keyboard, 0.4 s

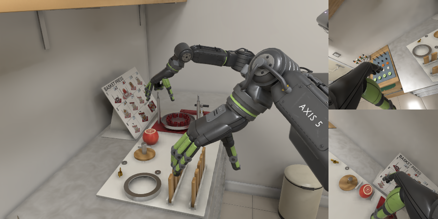R -32 392 1068, 0 100 -1, -98 1 22, 96, tips 15 -9 124, 23 102 126, 6 102 126, -10 40 66, -21 39 60. L 76 311 443, 1 100 1, 100 -1 -9, 96, tips 15 12 123, 21 -106 124, 4 -106 125, -13 -107 122, -28 -104 102. Base. Camera 626, -1 39 92, 100 4 0

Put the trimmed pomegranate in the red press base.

R> a35 f80 s1 e2 L> a1 s2
